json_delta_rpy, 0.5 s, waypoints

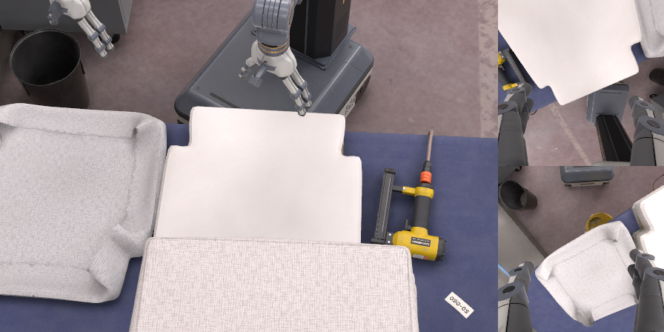R 659 -81 295, 0 0 -100, 0 100 0, 126, tips 0 -75 146, 12 74 147, -12 74 147. L 565 361 313, 0 0 -100, 0 -100 0, 126, tips 0 75 145, 12 -74 147, -12 -74 147. Camera 1382 891 1709, -40 -29 -87, -55 83 -3

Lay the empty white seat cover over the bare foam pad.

{"left": {"position": {"x": 24.0, "y": -29.5, "z": -15.7}, "grip": 0.95, "thumb": {"thumb_x": 0.0, "thumb_y": -6.8, "thumb_z": 0.2}, "index": {"index_x": 0.0, "index_y": 6.9, "index_z": 0.2}, "middle": {"middle_x": 0.0, "middle_y": 6.9, "middle_z": 0.2}}}
